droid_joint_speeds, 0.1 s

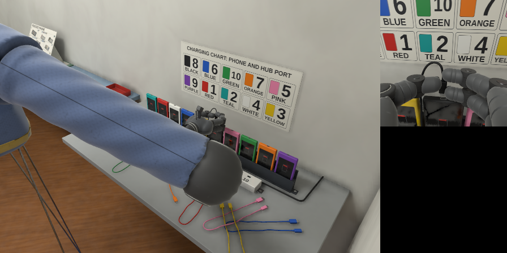R joints 53 57 -103 110 49 -33 149, 836 -277 1046, 97 18 -15, 18 -98 -4, 2, tips 0 -15 159, 15 7 161, -15 13 161. Torso joints 910. Base. Camera 39 -950 1661, 58 61 -54, 73 -69 1

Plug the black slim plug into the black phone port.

[-0.02, -0.01, 0.00, -0.01, 0.02, 0.02, -0.01, 1.00, 0.000, 0.000, 0.000, 0.000, 0.000, 0.000, 0.000, 0.000, 0.000, 0.000, 0.000, 0.000, 0.00]
